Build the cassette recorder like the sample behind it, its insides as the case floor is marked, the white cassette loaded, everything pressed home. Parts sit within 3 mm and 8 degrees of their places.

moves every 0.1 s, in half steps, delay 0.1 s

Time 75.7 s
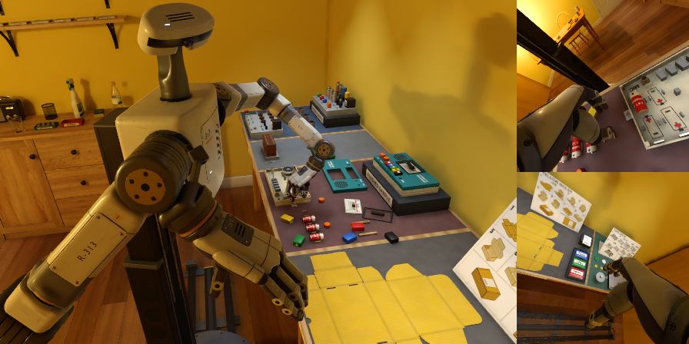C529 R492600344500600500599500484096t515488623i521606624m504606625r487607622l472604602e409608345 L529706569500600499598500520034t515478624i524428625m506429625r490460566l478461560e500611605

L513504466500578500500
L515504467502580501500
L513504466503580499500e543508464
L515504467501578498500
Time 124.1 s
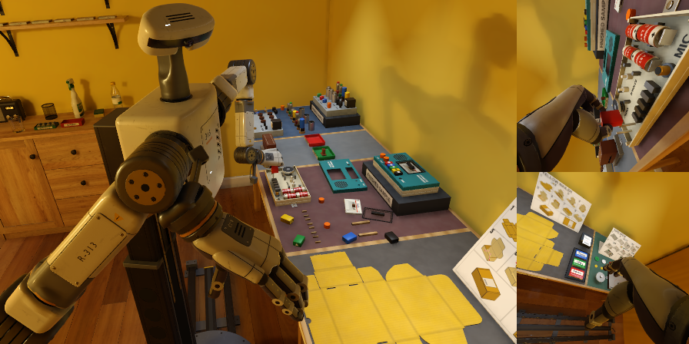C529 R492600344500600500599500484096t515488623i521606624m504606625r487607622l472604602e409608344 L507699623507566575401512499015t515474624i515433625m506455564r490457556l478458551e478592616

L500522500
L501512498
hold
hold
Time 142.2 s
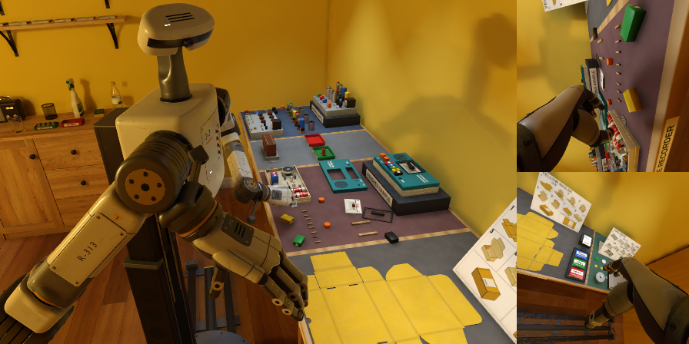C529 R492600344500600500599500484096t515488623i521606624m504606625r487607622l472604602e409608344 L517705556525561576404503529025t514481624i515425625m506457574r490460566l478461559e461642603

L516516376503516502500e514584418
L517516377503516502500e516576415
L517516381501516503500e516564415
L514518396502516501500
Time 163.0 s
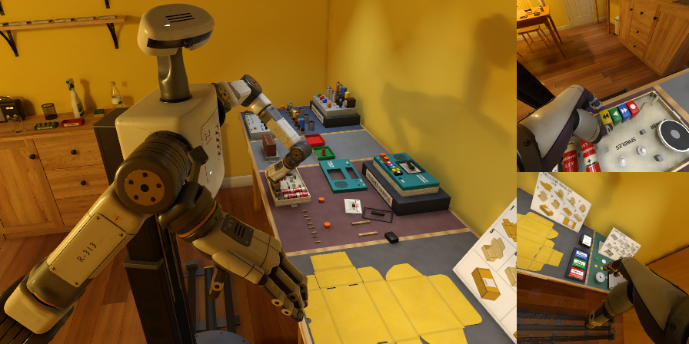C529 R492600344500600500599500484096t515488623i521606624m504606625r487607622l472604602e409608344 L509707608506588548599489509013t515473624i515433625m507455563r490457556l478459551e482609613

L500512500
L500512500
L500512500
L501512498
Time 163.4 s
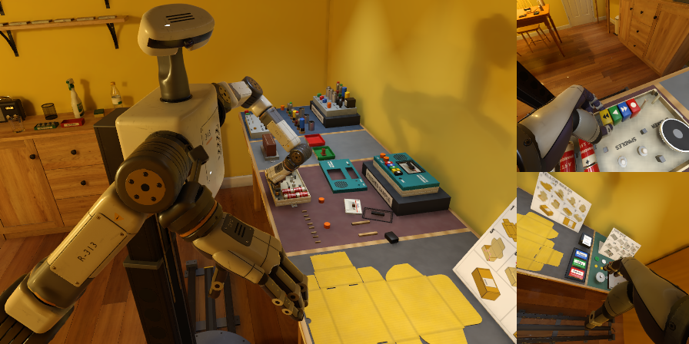C529 R492600344500600500599500484096t515488623i521606624m504606625r487607622l472604602e409608344 L509710609506588548599489509013t515473624i515433625m507455563r490457556l478459551e483610613

L501514498
L502514501t499483496i502517495
L502502501500500500500
hold
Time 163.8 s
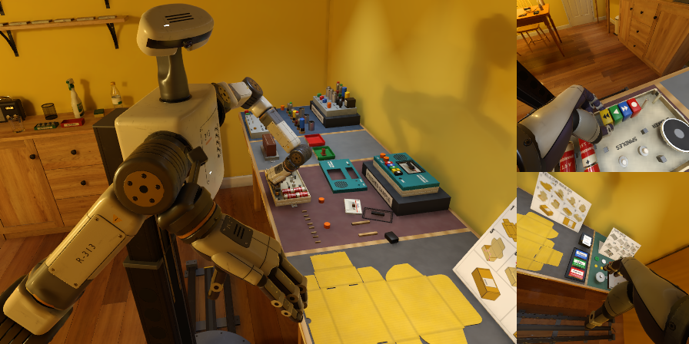C529 R492600343500600500599500484096t515488623i521606624m504606625r487607622l472604602e409608344 L509710608506587548599489509014t516473624i516433625m507455563r490457556l478459551e483611613

hold
hold
hold
hold
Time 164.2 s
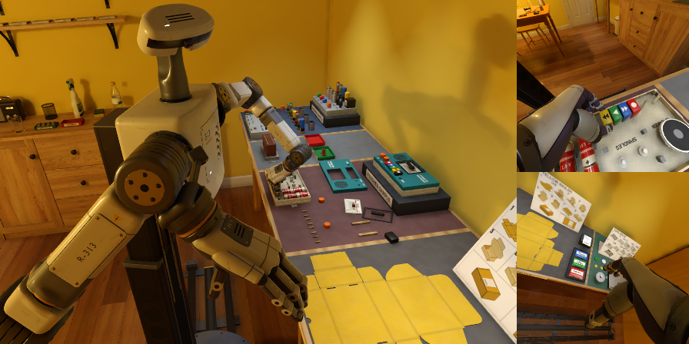C529 R492600344500600500599500484096t515488623i521606624m504606625r487607622l472604602e409608344 L509710609506587549599489509014t515473624i515433625m507455563r490457556l478459551e483611613

L502502501
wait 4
Lt500490498i501509498
Lt500499500i500501500
Lt500502500i500498500
Lt500504500i500496500
Lt500504500i500496500
hold
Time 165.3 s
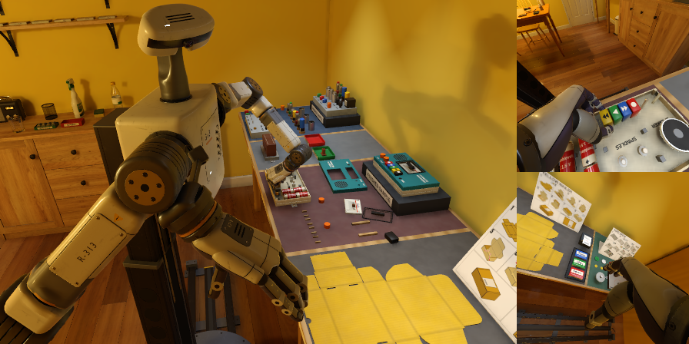C529 R492600344500600500599500484096t515488623i521606624m504606625r487607622l472604602e409608344 L509710609506587548599489509019t515476625i515430625m507455563r490457556l478459551e483611613

Lt500502500i500499500m500501504r500501502l500501502
Lm500501506r500502506l501503503
Lm500500507r500501504l501502505
Lm500500506r500503504
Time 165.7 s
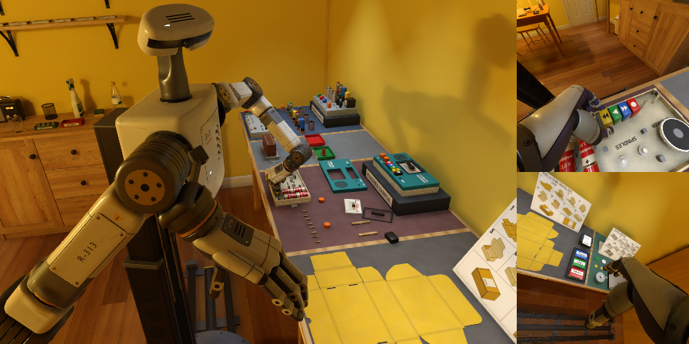C529 R492600344500600500599500484096t515488623i521606624m504606625r487607622l472604602e409608344 L509710609506587548599489509021t515479625i515428626m507457567r490458560l479461554e483611613

Lm499500505r500502504
L500496500m499500502l500500502
L500490500m500500502
L500482500r500500502l500500502
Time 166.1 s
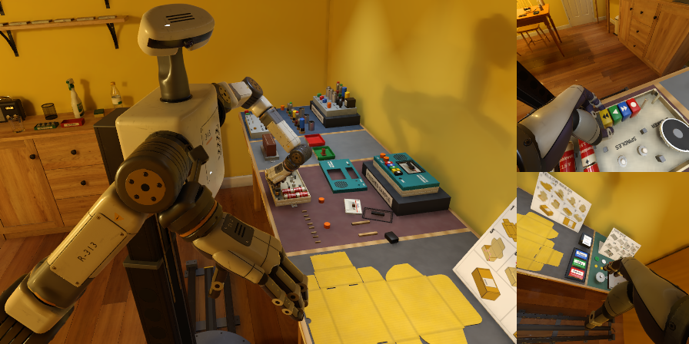C529 R492600344500600500599500484096t515488623i521606624m504606625r487607622l472604602e409608344 L509710609506587548599489509022t515479625i515428626m506457573r490460564l479461557e483610613

L501476498
L505470496499496502500r500499501l500500502
L512470489501488503500t500499500i500501500r500499501
L527476477502476504500
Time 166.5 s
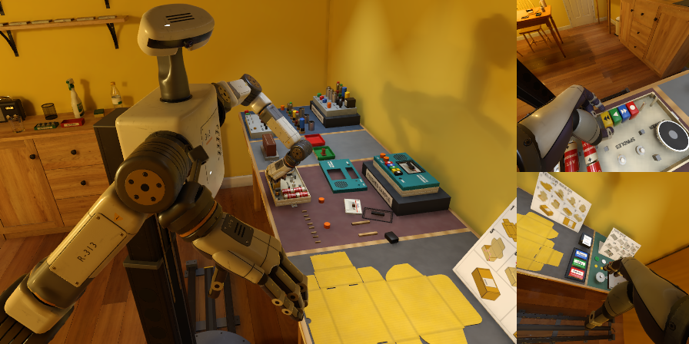C529 R492600344500600500599500484096t515488623i521606624m504606625r487607622l472604602e409608344 L510705608504588548599489510022t515479625i515428626m507457574r490460566l478461559e482608614

L543488464504460505500
L562498450504444505500
L576506440504432508500
L583510433503426509500
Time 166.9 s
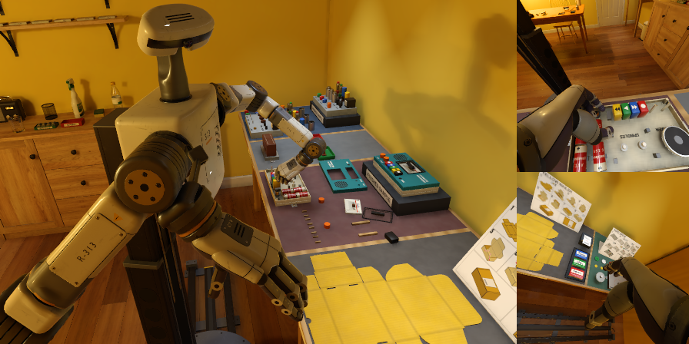C529 R492600344500600500599500484096t515488623i521606624m504606625r487607622l472604602e409608344 L519702600487586549591492540020t515478625i515428626m507457574r490460566l478461560e488614610

L584510431502422511500
L583510433501420510500
L584510436501420510500
L583512437501420510500
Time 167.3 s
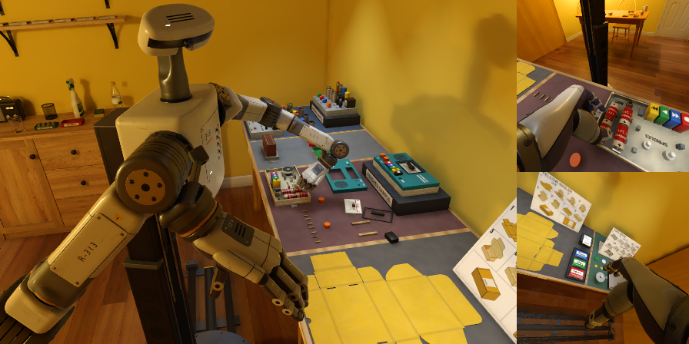C529 R492600344500600500599500484096t515488623i521606624m504606625r487607622l472604602e409608344 L534704586456583533558497582020t515478625i515428626m507457574r490460566l478461560e501626599

L583512437499422509500
L579512440497422508500
L580512438496420507500
L579514440496420507500
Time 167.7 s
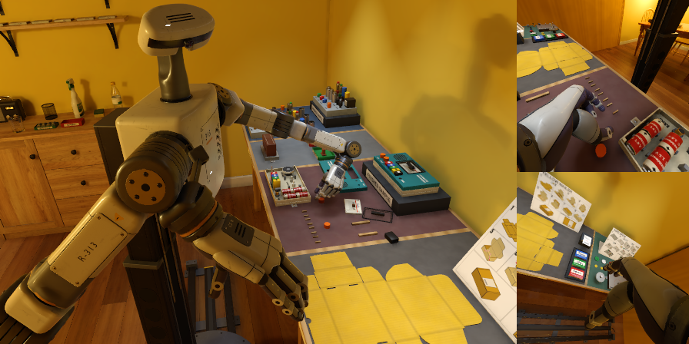C529 R492600344500600500599500484096t515488623i521606624m504606625r487607622l472604602e409608344 L550706572440580503507501600020t515478625i515428626m507457574r490460566l478461560e512633585

L579512440496418507500
L575514442494418506500
L572514442492418504500
L572514442493420503500
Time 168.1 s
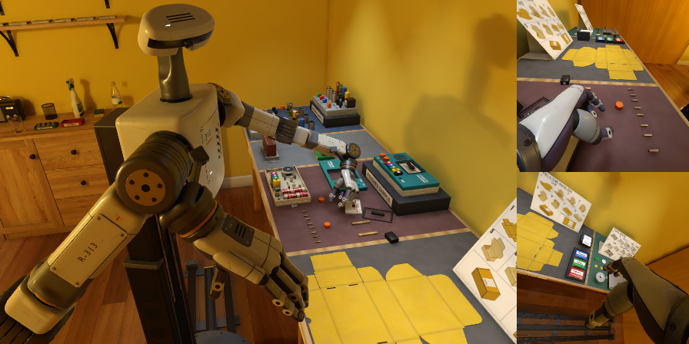C529 R492600344500600500599500484096t515488623i521606624m504606625r487607622l472604602e409608344 L566708557444576466452504588020t515478625i515428626m507457574r490460566l478461560e515637579

L572512440493420503500
L571512437493418500500
L569512436492416497500
L569510436492416497500
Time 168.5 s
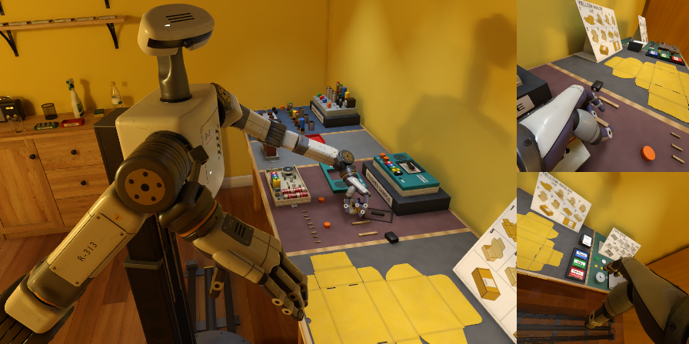C529 R492600344500600500599500484096t515488623i521606624m504606625r487607622l472604602e409608344 L581710543470572437413506549020t515478625i515428626m507457574r490460566l478461560e505643584

L568510435492418497500
L567512432493418496500
L562512433494424494500
L552506441496434492500
